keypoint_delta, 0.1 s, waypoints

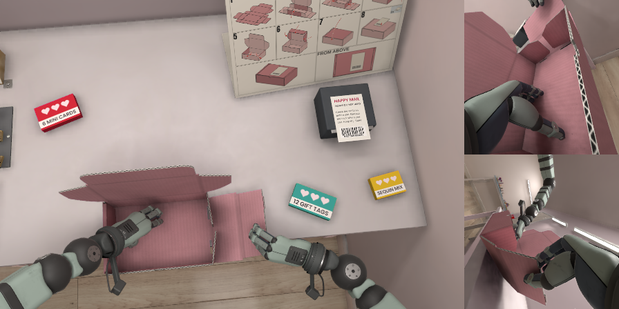R 57 890 61, -64 57 51, -70 -71 -7, 20, tips 13 11 105, 18 42 105, 4 44 105, -10 45 103. L -194 972 75, 0 100 1, -73 1 -68, 75, tips 12 3 105, 18 -81 107, 3 -87 104, -11 -85 103. Base. Camera 1785, 1 97 26, 100 -1 0

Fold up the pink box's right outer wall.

R501501502487486498514514501t501519497i499494497m500498498r500494500 L498511498510498508488500487t500497501i500499500m501503501r500500500 B500501500
